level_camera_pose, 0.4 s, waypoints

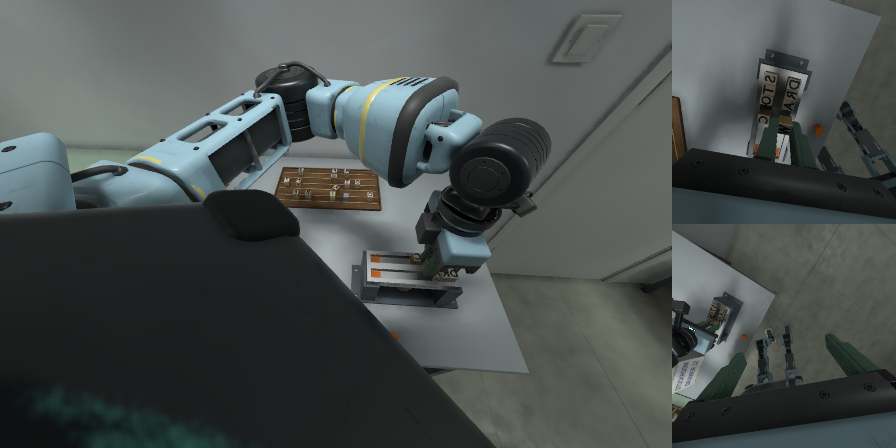R 315 85 -15, 0 100 0, 65 0 -76, 110. L 162 346 191, -1 100 0, -6 0 -100, 17. Base. Head 50 51. Camera 479, 0 78 63, 100 0 0
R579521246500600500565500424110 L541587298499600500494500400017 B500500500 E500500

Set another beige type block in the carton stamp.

L541591298500600500494500400000 E499500
